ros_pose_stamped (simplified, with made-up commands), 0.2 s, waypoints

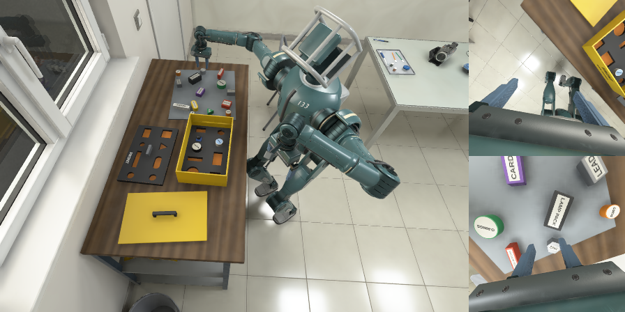R 226 -697 93, 0 0 -100, 74 -68 0, 47. L 348 231 323, 0 0 -100, 0 -100 0, 110. Base. Camera 772 586 1107, -31 -48 -82, -87 49 4
right_pose: {position: {x: 0.2257, y: -0.6974, z: 0.0929}, orientation: {x: -0.916, y: -0.401, z: -0.002, w: 0.002}}
right_gripper: {position: 0.0466}
left_pose: {position: {x: 0.3483, y: 0.2306, z: 0.3226}, orientation: {x: 1.000, y: 0.000, z: 0.001, w: 0.000}}
left_gripper: {position: 0.1100}
base: {forward: 0.0000, left: 0.0000, turn_left: 0.000}

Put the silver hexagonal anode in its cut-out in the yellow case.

right_pose: {position: {x: 0.2140, y: -0.7226, z: 0.0804}, orientation: {x: -0.920, y: -0.391, z: 0.000, w: -0.002}}
left_pose: {position: {x: 0.3484, y: 0.2307, z: 0.3226}, orientation: {x: 1.000, y: 0.000, z: 0.000, w: 0.000}}
base: {forward: -0.0002, left: -0.0001, turn_left: 0.000}
